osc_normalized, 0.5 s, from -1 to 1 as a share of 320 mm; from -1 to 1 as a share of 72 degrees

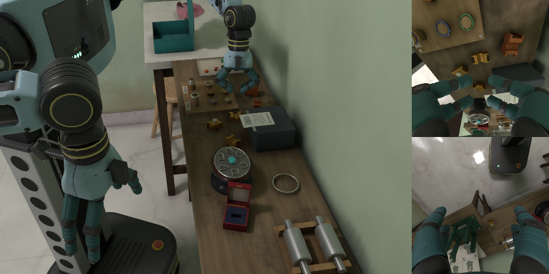R 353 -342 264, 0 0 -100, 0 100 0, 112, tips 19 -66 131, 19 66 131, -19 66 131, -19 -66 131. L 393 286 102, 6 -24 -97, 97 24 0, 21, tips 19 18 109, 19 -18 110, -19 -18 109, -19 18 109. Base. Camera 620 -629 717, -26 72 -64, 95 32 -1

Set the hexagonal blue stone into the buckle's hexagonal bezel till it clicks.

[-0.001, 0.001, 0.000, 0.000, 0.000, 0.000, -1.00, 0.000, 0.000, 0.000, 0.000, 0.000, 0.000, 0.000, 0.000, 0.000, 0.000, 0.000, 0.000, -0.186, 0.404, -0.001, 0.000, 0.000, -0.085, 0.62, 0.000, 0.000, 0.000, 0.000, 0.000, 0.000, 0.000, 0.000, 0.000, 0.000, 0.000, 0.000, 0.000, 0.000, 0.000]
